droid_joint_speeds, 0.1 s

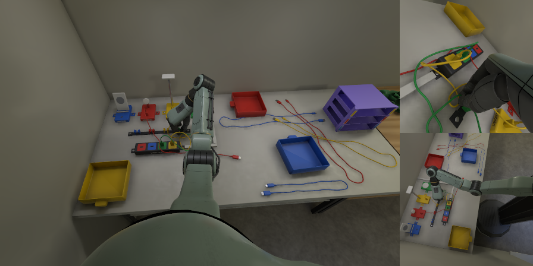R joints 20 44 61 39 -116 -102, 669 -97 22, 4 2 -100, -10 99 1, 0, tips 21 48 149, 23 62 150, 8 54 76, -14 51 68. Torso joints 547. Base. Head -17 51. Camera 101 -23 721, 60 -18 -78, -29 -96 0

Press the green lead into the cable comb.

[0.03, -0.07, 0.11, 0.04, 0.04, 0.05, 1.00, 0.000, 0.000, 0.000, 0.000, 0.000, 0.000, 0.000, 0.000, 0.000, 0.000, 0.000, 0.000, 0.001, 0.000, 0.000, 0.00, 0.00, 0.00]
